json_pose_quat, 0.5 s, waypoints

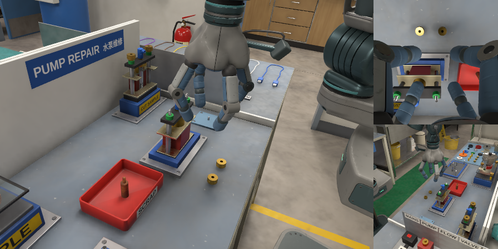R 408 299 155, 1 -1 -100, 54 84 0, 63, tips 0 -41 157, 41 0 157, 0 41 157, -41 0 157. Camera 187 699 408, 47 -70 -54, -80 -60 7
{"arm": {"position": [0.408, 0.299, 0.155], "rotation": [0.007, 0.282, 0.959, -0.001], "gripper": 0.063, "thumb": [0.000, -0.041, 0.157], "index": [0.041, 0.000, 0.157], "middle": [0.000, 0.041, 0.157], "ring": [-0.041, 0.000, 0.157]}}

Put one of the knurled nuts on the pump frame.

{"arm": {"position": [0.375, 0.307, 0.069], "rotation": [0.003, 0.282, 0.959, -0.001]}}
